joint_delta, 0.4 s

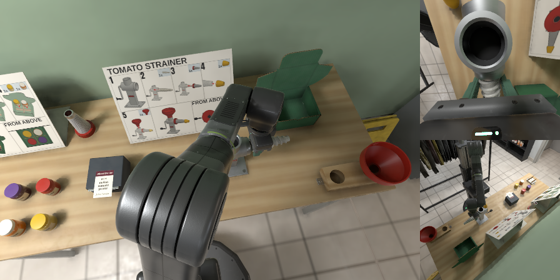R joints 29 34 82 -1 64 61, 468 -304 146, -1 -1 -100, 100 1 -1, 45. Torso joints 410. Base. Camera 184 -136 844, 42 -4 -90, -16 -99 -3

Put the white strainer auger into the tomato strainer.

R499500501497499501511 B500500500
